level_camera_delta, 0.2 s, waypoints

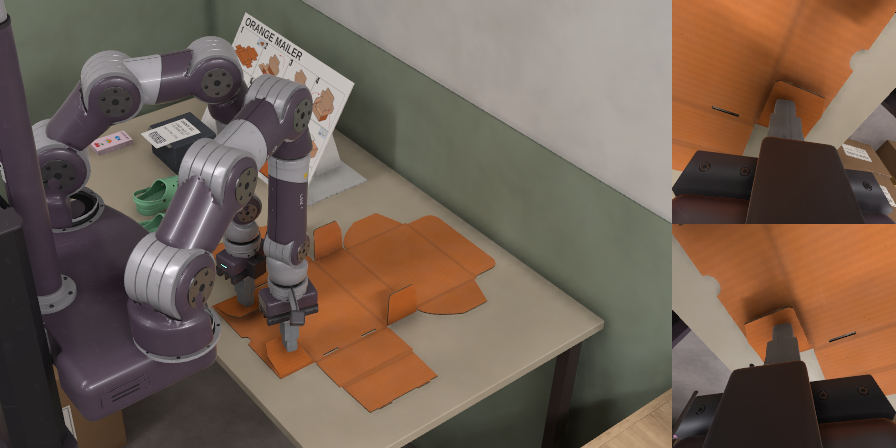R -82 1320 1411, 0 100 -1, 92 0 39, 0. L -171 1321 1535, 0 100 0, -66 0 -75, 0. Base. Camera 1349, 0 60 80, 100 0 0

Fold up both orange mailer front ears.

R498512500501500499500 L502512498500500499501 B501500500
